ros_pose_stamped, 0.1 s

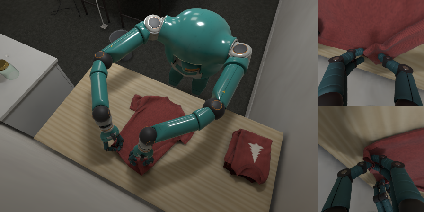R 716 -144 34, 32 28 -91, -91 37 -20, 0, tips 0 -5 143, 12 7 145, -12 8 145. L 723 -4 35, 34 -7 -94, -26 95 -16, 31, tips 0 24 146, 12 -23 146, -12 -23 147. Base. Camera 823 135 950, -41 -18 -90, -43 90 1
right_pose: {position: {x: 0.7159, y: -0.1436, z: 0.0338}, orientation: {x: -0.560, y: 0.800, z: 0.025, w: 0.215}}
right_gripper: {position: 0.0000}
right_thumb: {thumb_x: 0.0000, thumb_y: -0.0052, thumb_z: 0.1427}
right_index: {index_x: 0.0115, index_y: 0.0072, index_z: 0.1452}
right_middle: {middle_x: -0.0115, middle_y: 0.0078, middle_z: 0.1452}
left_pose: {position: {x: 0.7233, y: -0.0035, z: 0.0353}, orientation: {x: -0.143, y: 0.974, z: -0.060, w: 0.163}}
left_gripper: {position: 0.0305}
left_thumb: {thumb_x: 0.0000, thumb_y: 0.0244, thumb_z: 0.1456}
left_index: {index_x: 0.0115, index_y: -0.0234, index_z: 0.1465}
left_middle: {middle_x: -0.0115, middle_y: -0.0231, middle_z: 0.1466}
base: {forward: 0.0000, left: 0.0000, turn_left: 0.000}

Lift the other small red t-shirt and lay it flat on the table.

right_pose: {position: {x: 0.7158, y: -0.1436, z: 0.0338}, orientation: {x: -0.560, y: 0.800, z: 0.025, w: 0.215}}
right_gripper: {position: 0.0002}
right_thumb: {thumb_x: 0.0000, thumb_y: 0.0016, thumb_z: 0.1396}
right_index: {index_x: 0.0115, index_y: 0.0001, index_z: 0.1422}
right_middle: {middle_x: -0.0115, middle_y: 0.0012, middle_z: 0.1423}
left_pose: {position: {x: 0.7181, y: -0.0007, z: 0.0542}, orientation: {x: -0.117, y: 0.979, z: -0.060, w: 0.158}}
left_gripper: {position: 0.0338}
left_thumb: {thumb_x: 0.0000, thumb_y: 0.0264, thumb_z: 0.1456}
left_index: {index_x: 0.0115, index_y: -0.0254, index_z: 0.1465}
left_middle: {middle_x: -0.0115, middle_y: -0.0251, middle_z: 0.1466}
